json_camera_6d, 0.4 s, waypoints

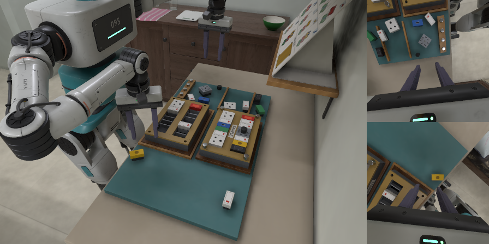R -125 38 841, 1 76 65, -99 9 -9, 59. L 127 -287 1122, 0 77 64, -93 -23 28, 50. Base. Camera 658, 0 -77 -64
{"right": {"position": [-0.125, 0.038, 0.841], "rotation": [0.126, 0.640, -0.758, -0.992, 0.091, -0.089], "gripper": 0.059}, "left": {"position": [0.127, -0.287, 1.122], "rotation": [-0.367, 0.599, -0.712, -0.930, -0.235, 0.282], "gripper": 0.050}, "base": [0.000, 0.000, 0.000]}

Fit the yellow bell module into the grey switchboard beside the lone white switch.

{"right": {"position": [-0.149, 0.076, 0.817], "rotation": [0.259, 0.616, -0.744, -0.966, 0.171, -0.195], "gripper": 0.059}, "left": {"position": [0.127, -0.287, 1.122], "rotation": [-0.365, 0.600, -0.712, -0.931, -0.233, 0.282], "gripper": 0.050}, "base": [0.000, 0.000, 0.000]}
